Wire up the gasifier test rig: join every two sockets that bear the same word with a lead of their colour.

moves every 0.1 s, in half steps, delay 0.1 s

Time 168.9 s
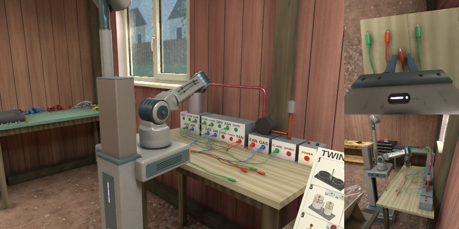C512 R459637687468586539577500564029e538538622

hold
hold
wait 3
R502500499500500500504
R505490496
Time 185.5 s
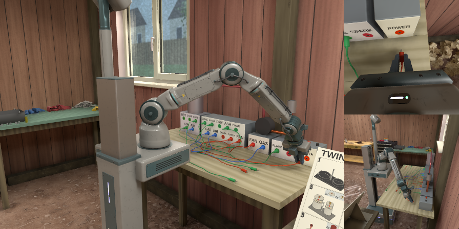C512 R652630556538586533565500424012e563523540

hold
hold
hold
R508500507
R517498515
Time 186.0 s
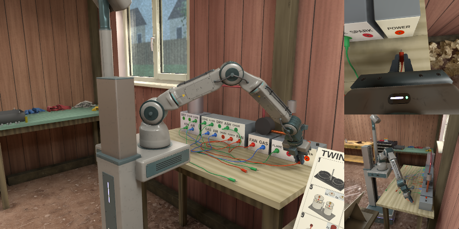C512 R652630556538586533565500424012e563523540

R527498525
R532500528500498500500
R530500525
R525500521
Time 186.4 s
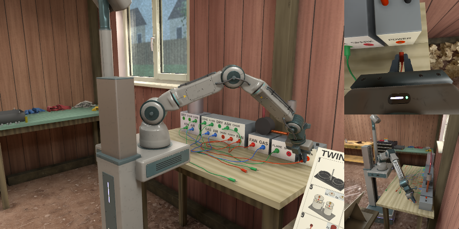C512 R659630562538586533566500425012e566527545

R519498518
R517498515499500498500
R517500515500500497500
R518500516502500496500
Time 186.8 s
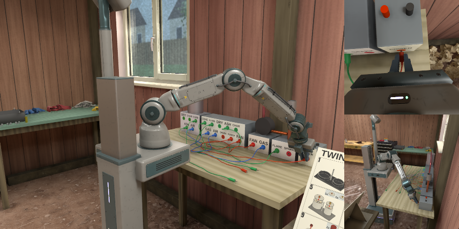C512 R662629565538586533566499425012e567530548

R521500517503500495500
R522498518505500493500
R526498520
R529498523
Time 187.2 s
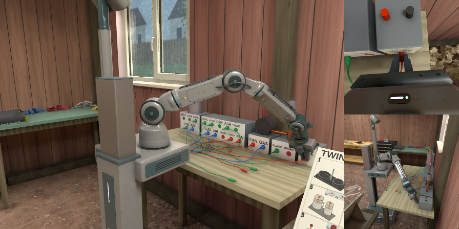C512 R663629565538586534566500425012e567532548

R530498525504502492500
hold
R527498524
R527498524
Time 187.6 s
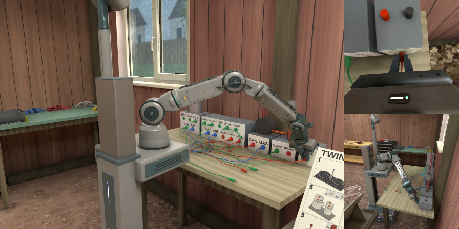C512 R663629565538586534566500424012e568532548

hold
hold
R523498523
R518498516503498495504
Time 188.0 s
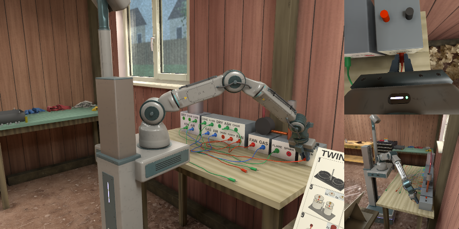C512 R663629565539586533565500424012e568532548

R510500510502498496500
R504500505500500497500
R498500501500500500500
R496500498
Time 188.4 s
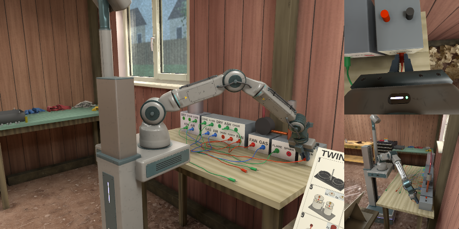C512 R663629565539586533565499424012e567531548

R494500499
R494500499
R496500498498500501500
R495500497
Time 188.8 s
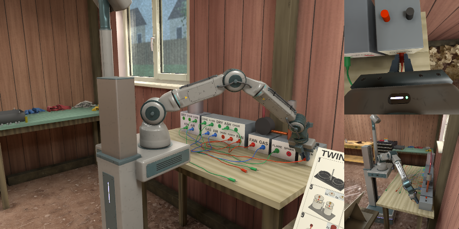C512 R663629565539586533565499424012e567530548

hold
R495500497501500502510
hold
hold
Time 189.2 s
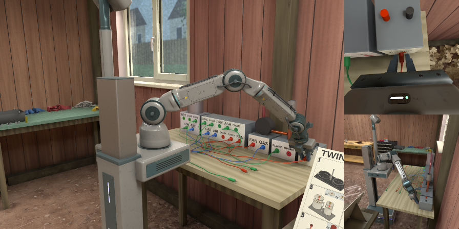C512 R662630565539586533565500424022e567530547

hold
R498498504498498501504
R494496502
R489492496500500500500
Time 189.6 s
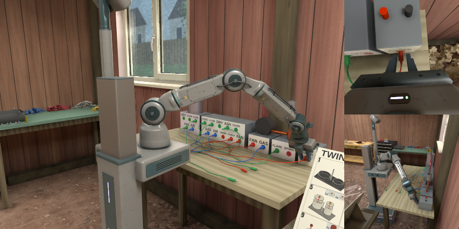C512 R662629565538587533566500425026e567530548

R478484485500504500500
R467478478500510500500
R456476474500518500500
R449476471500524500500
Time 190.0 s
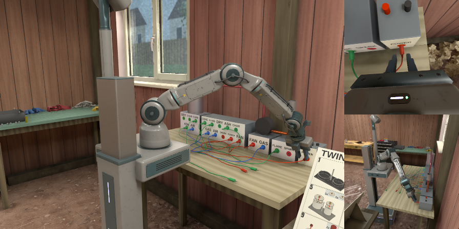C512 R655625560541586530560499420026e563521545

R446478474500530500500
R447480478500534500500
R447486481500536500500
R448490485500536500500
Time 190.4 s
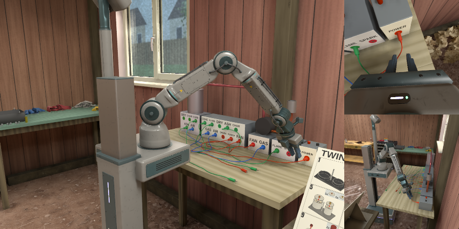C512 R644621556547586519539499408026e555508545

R447492491500536500500
R449494497500536500500
R453496502498536501500
R457498503498536501500
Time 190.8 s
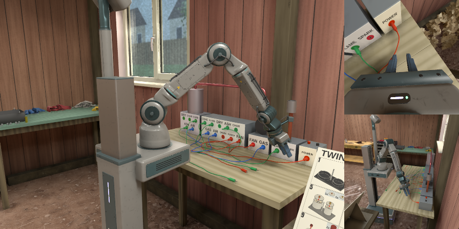C512 R633620554550586506513499401026e549501550

R458498508500536500500
R458500508500536500500
R455502508500536500500
R455502508500536500500
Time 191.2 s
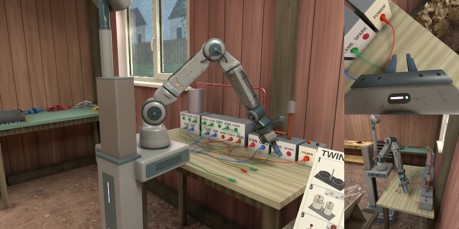C512 R624620556550586493486500401026e545497562

R453502502500536500500
R451504503498534501500e477498577
R450506501498536501500e475504578
R449508500500536500500e479502560
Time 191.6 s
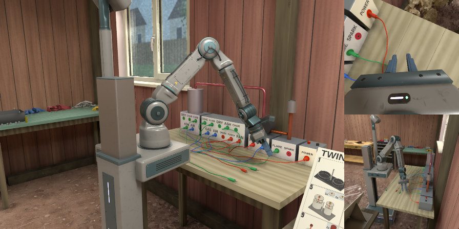C512 R614621557546586480461500408026e540496577

R448512498500536500500e489498524
R449514494500536500500e495496504
R452516494500536500500e498500504
R456516496500532500500
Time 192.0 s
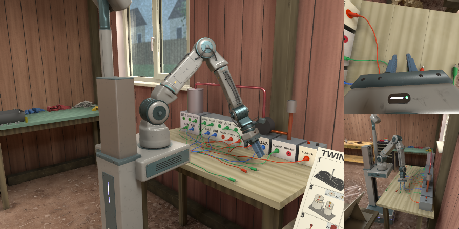C512 R603623556539586469438500422026e538496581

R463518496500528500500
R472518494500520500500
R483516498500512500500
R490512497
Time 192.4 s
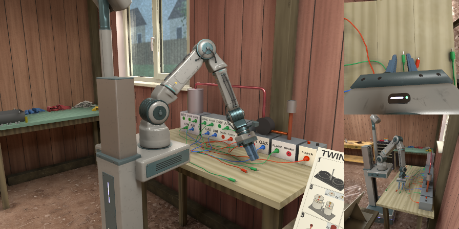C512 R597627555534586463426500432026e539498584

R496506498498502501500
hold
R502500499500500500500
hold
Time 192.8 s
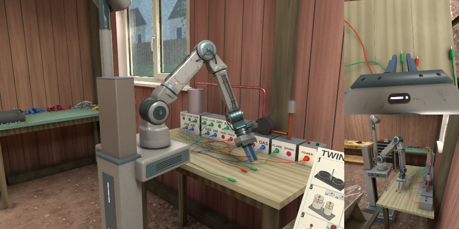C512 R597628555533586462426500433026e539498584

hold
hold
R497510502
R497520505500502500500
R495530507
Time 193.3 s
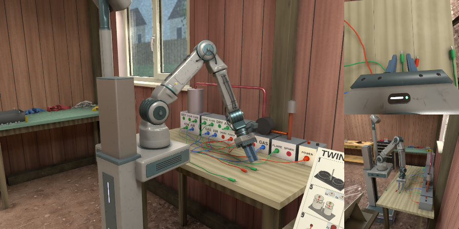C512 R596629555533586462426500433026e540500586

R495534507502502499500
R497532505
R500526503e506528531
R502518499e506522523
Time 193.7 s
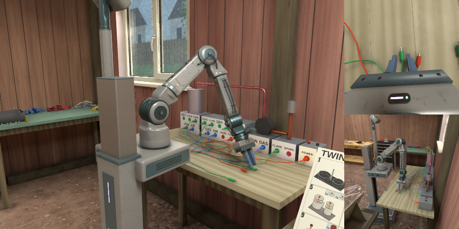C512 R595636556533587462425500434026e542507593

R502512499e502514516
Re501506507
hold
R500500500
